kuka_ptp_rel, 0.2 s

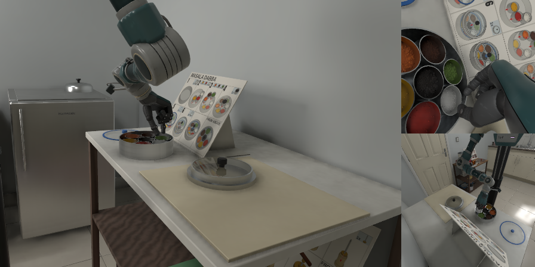R joints 26 26 -76 100 -10 -77 55, 429 -23 86, 8 -32 -94, 96 28 -1, 8, tips 15 31 124, 16 63 125, 6 43 75, -10 40 66, -21 39 59. Torso joints 914. Base. Camera -232 -837 340, 70 67 -24, 70 -71 6

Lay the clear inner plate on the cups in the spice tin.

PTP_REL {A1 0.08, A2 -2.65, A3 1.21, A4 -1.87, A5 1.59, A6 1.27, A7 0.43}
GRIP(21.7)
SET_thumb({thumb_x -0.2, thumb_y -11.1, thumb_z 0.0})
SET_index({index_x -0.8, index_y 10.9, index_z -0.2})
